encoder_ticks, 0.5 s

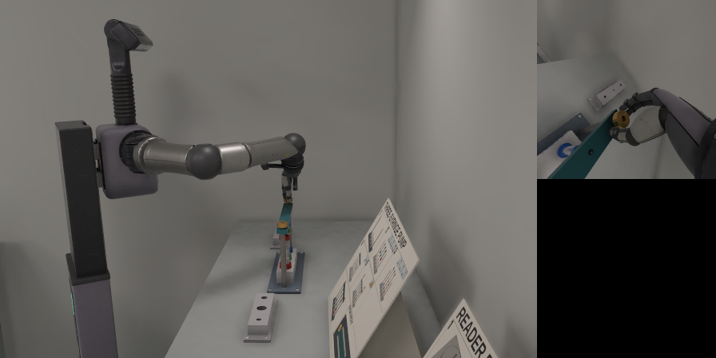R joints 97 75 84 97 -60 -67 -53, 471 -251 190, -1 -1 -100, 36 93 -1, 30, tips 12 18 105, 20 61 105, 5 61 105, -8 34 55. Torso joints 806. Base. Camera -210 -1712 604, 38 90 -21, 92 -40 -4
3147,2906,3004,3152,1366,1287,1443,30,12,18,105,20,61,105,5,61,105,-8,34,55,806,0,0,2048

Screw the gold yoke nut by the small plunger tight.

3100,2702,3048,2891,1451,920,892,20,12,23,105,20,55,105,5,54,105,-8,34,55,807,0,0,2048
